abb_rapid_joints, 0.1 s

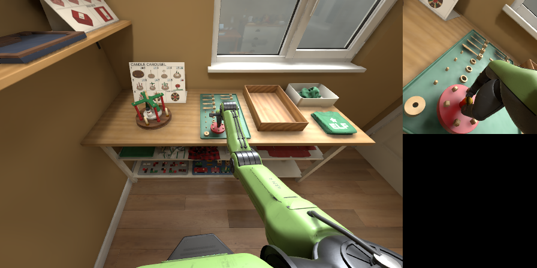R joints 50 2 51 -63 2, 738 -174 62, 0 0 -100, 100 -4 0, 4, tips 15 33 125, 16 61 126, 7 44 66, -10 42 58. Torso joints 668. Base. Camera 130 -8 642, 68 -6 -73, -9 -100 0
MoveAbsJ [50.0,1.6,50.5,-63.5,1.5], vmax, fine, tool0;
g_MoveTo 4.3;
Set_thumb [15.2,32.9,124.6];
Set_index [16.3,60.8,125.8];
Set_middle [6.6,43.5,65.6];
Set_ring [-9.7,41.6,58.0];
Set_torso [667.7];
Set_base [0.0,0.0,0.0];

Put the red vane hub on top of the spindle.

MoveAbsJ [50.1,3.2,58.1,-71.2,3.0], vmax, fine, tool0;
g_MoveTo 0.0;
Set_thumb [15.8,41.8,122.3];
Set_index [17.3,52.9,123.5];
Set_middle [6.6,44.6,64.8];
Set_ring [-9.7,41.2,58.2];
